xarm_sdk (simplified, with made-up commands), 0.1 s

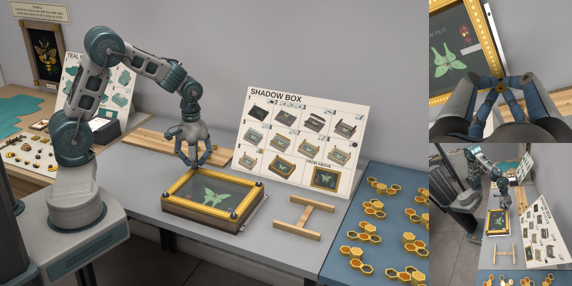R 496 1 83, 0 0 -100, 74 67 0, 18, tips 0 -18 156, 19 0 157, 0 19 157, -18 0 157. Base. Camera -344 -940 846, 62 62 -48, 69 -72 -4
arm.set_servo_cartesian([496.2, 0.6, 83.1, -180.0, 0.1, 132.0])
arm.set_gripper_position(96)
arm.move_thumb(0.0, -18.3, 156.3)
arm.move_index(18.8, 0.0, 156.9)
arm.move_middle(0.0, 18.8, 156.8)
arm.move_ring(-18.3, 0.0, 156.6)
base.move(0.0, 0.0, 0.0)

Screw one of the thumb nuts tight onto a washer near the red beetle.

arm.set_servo_cartesian([496.4, 0.8, 82.2, -180.0, 0.1, 102.0])
arm.set_gripper_position(17)
arm.move_thumb(0.0, -6.1, 150.3)
arm.move_index(-2.7, 0.0, 144.4)
arm.move_middle(0.0, -3.5, 144.4)
arm.move_ring(2.4, 0.0, 144.3)
